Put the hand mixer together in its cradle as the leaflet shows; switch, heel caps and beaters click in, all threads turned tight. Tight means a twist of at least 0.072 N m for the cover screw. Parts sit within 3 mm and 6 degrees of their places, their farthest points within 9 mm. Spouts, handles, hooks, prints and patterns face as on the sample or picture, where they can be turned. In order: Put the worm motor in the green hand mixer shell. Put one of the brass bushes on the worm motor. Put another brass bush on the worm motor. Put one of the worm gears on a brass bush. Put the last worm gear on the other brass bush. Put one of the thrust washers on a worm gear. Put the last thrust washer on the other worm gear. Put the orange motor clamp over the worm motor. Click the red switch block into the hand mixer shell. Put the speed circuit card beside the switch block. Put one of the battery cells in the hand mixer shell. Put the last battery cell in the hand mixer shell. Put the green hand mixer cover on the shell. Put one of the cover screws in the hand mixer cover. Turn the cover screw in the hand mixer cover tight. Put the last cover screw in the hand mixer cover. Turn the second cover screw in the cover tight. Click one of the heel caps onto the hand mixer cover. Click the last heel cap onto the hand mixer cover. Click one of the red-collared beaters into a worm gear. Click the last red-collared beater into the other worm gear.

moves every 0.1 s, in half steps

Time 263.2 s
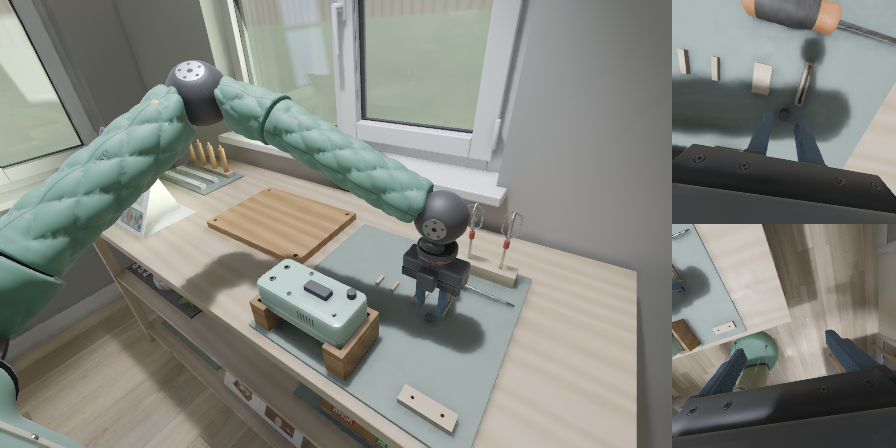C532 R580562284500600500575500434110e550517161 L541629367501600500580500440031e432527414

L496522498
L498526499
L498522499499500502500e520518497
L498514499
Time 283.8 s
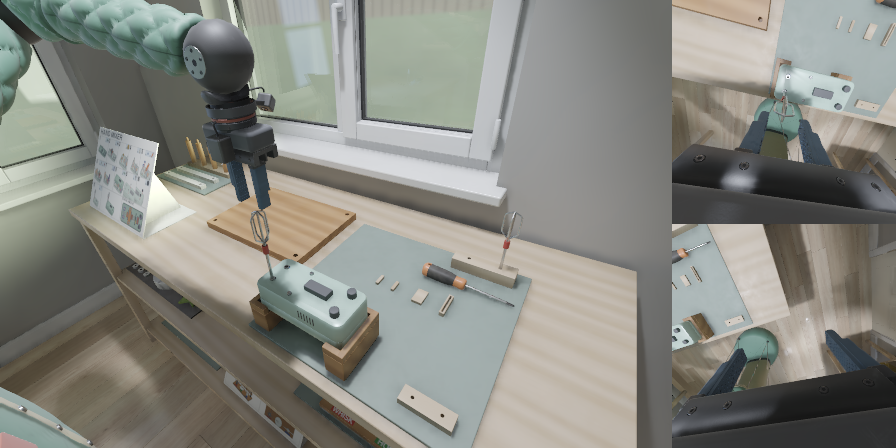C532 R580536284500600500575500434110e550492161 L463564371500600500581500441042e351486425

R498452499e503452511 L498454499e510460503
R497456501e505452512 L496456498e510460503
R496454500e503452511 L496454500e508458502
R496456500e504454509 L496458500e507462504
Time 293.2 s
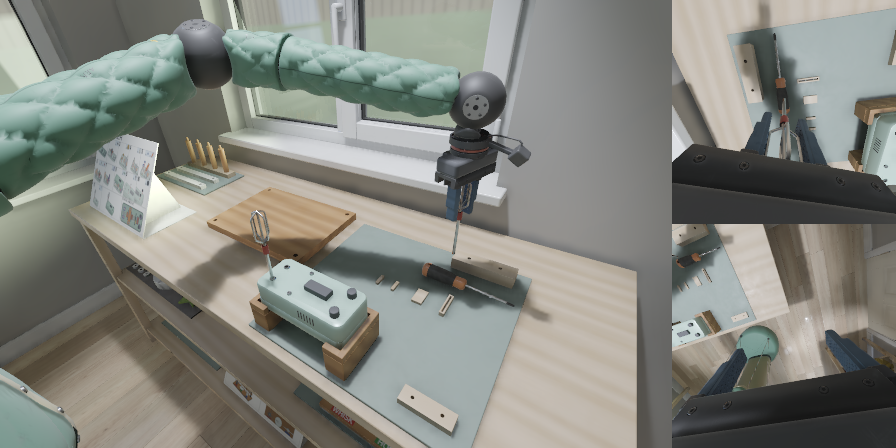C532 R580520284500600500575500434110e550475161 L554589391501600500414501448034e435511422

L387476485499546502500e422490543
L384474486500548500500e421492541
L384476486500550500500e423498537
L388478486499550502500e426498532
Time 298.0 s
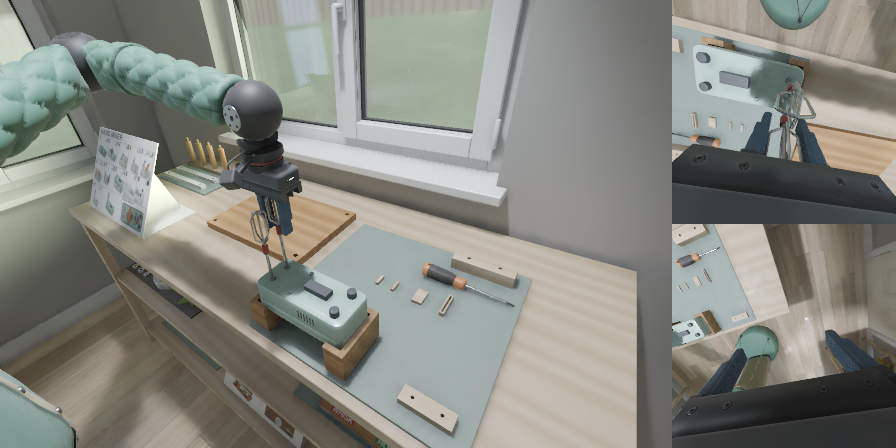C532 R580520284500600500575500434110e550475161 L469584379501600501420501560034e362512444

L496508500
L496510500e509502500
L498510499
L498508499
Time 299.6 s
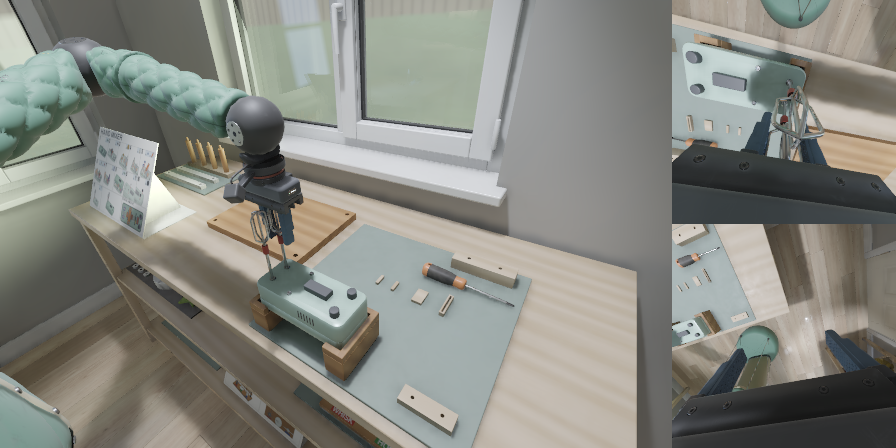C532 R580520284500600500575500434110e550474161 L469590379502600501420501560034e362515444

hold
hold
hold
hold
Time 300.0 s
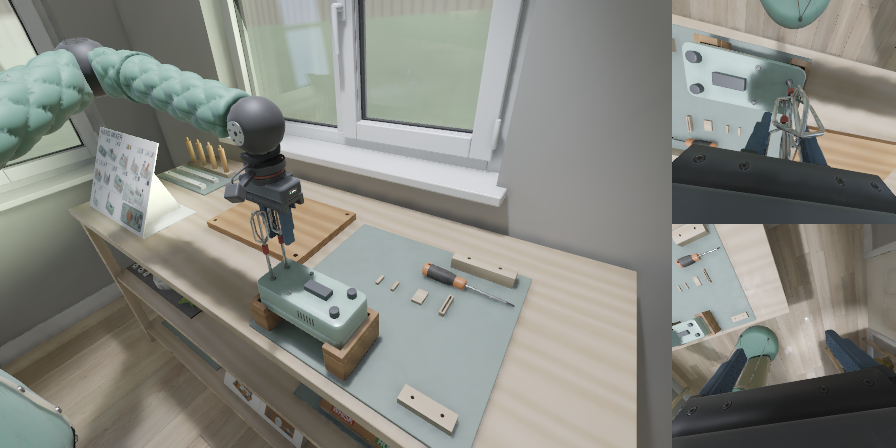C532 R580520284500600500575500434110e550475161 L469590379501600501420501560034e362515444

L496498498500500500510
L496498498500500500508
hold
hold
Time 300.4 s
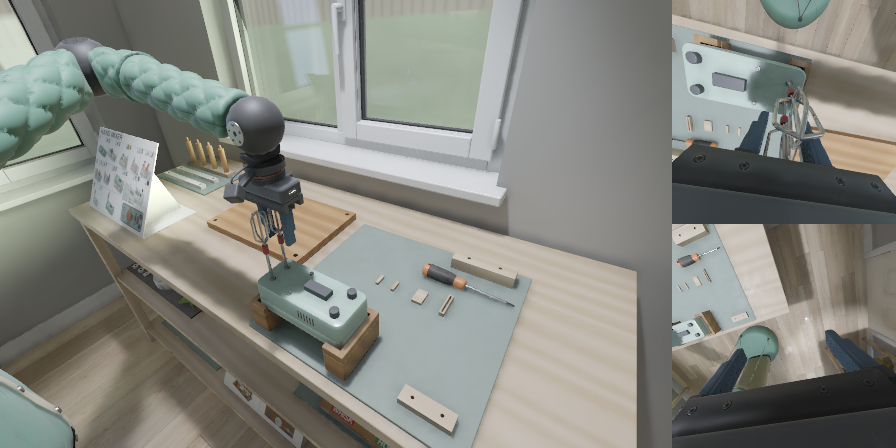C532 R580520284500600500575500434110e550475161 L469590379501600501420500560042e363515444

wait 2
L497490501
L497476501
L498456499501502498500
L496440498e499472493
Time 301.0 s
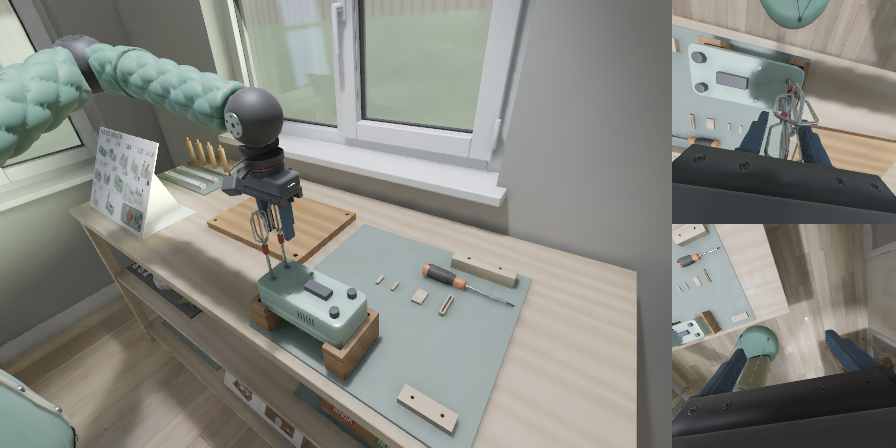C532 R580520284500600500575500434110e550475161 L469586379501600501420500560042e362513444

L496424498500500500500e497464492
L497410501e496462491
L497412501e496464491
L497422501e498468490
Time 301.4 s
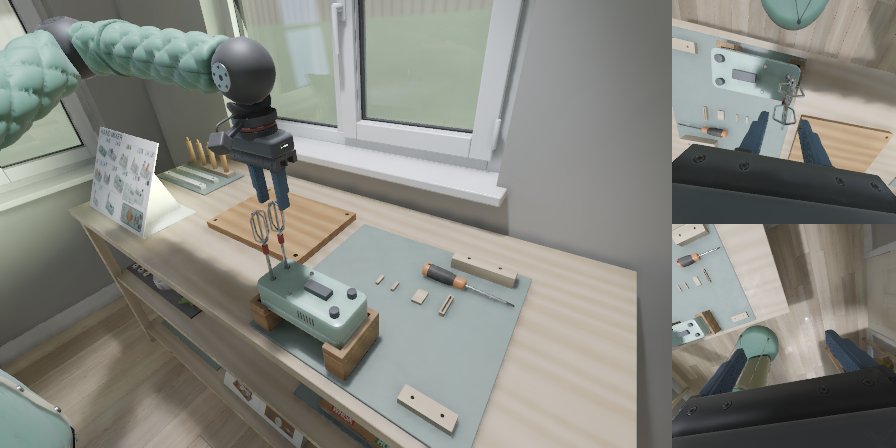C532 R580520284500600500575500434110e550475161 L469568379502600501420501560042e359504442

L498434499e502474492
L496448498e503480495
L496464500
L496476500
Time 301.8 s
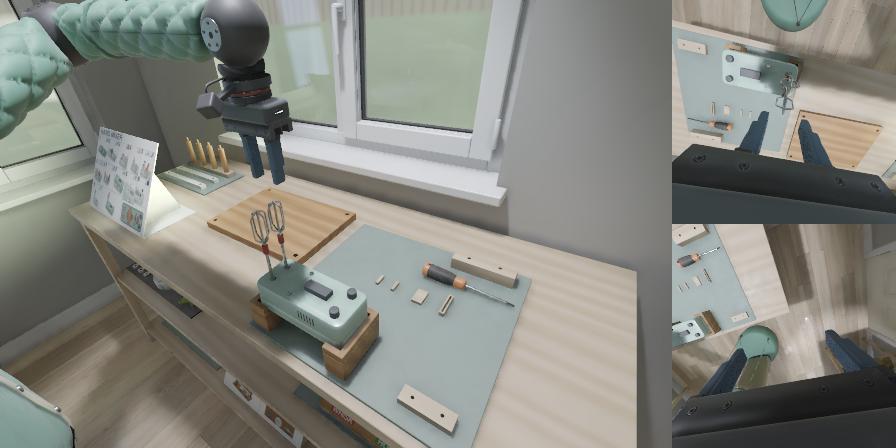C532 R580520284500600500575500434110e550474161 L469557379502600501420501560042e358499440

hold
hold
L497498501
hold
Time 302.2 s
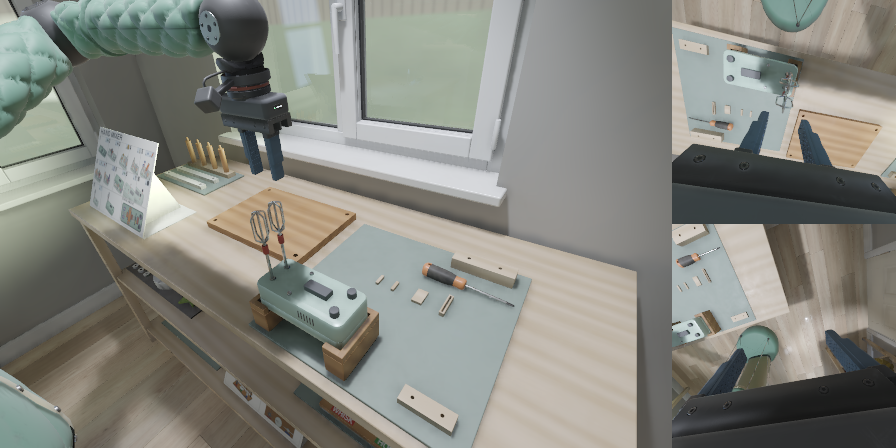C532 R580520284500600500575500434110e550475161 L469556379502600501420501560042e358498440

hold
hold
hold
hold
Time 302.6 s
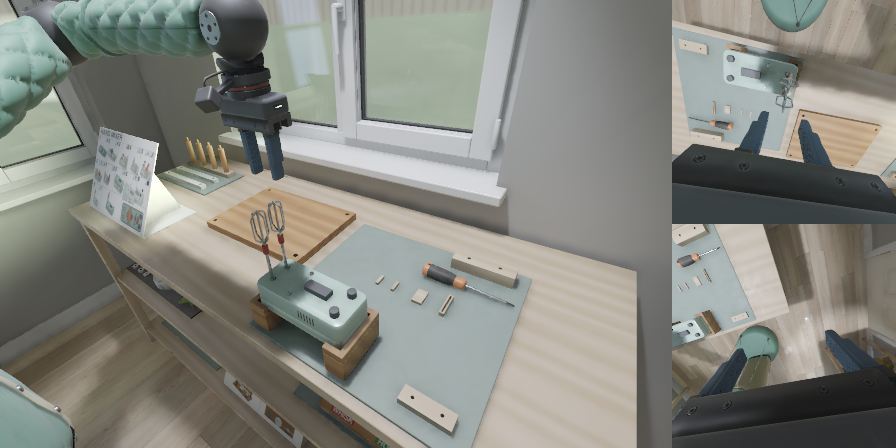C532 R580520284500600500575500434110e550475161 L469556379502600501420501560042e358498440

hold
hold
hold
hold
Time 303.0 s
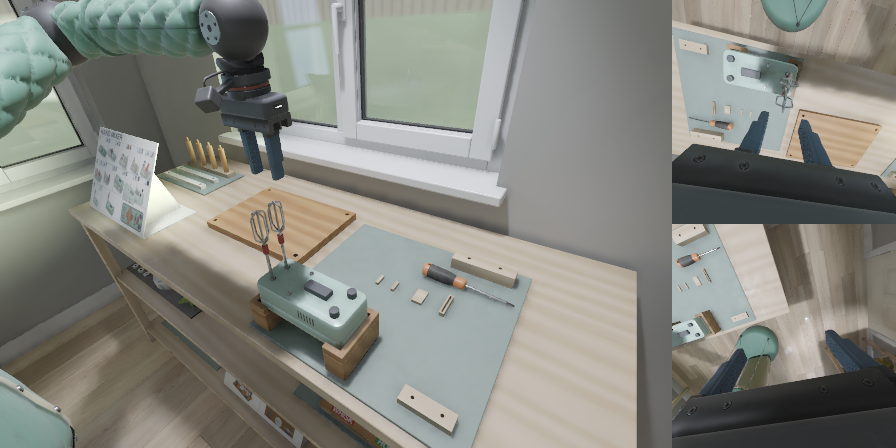C532 R580520284500600500575500434110e550475161 L469556379502600501420501560042e358498440

done
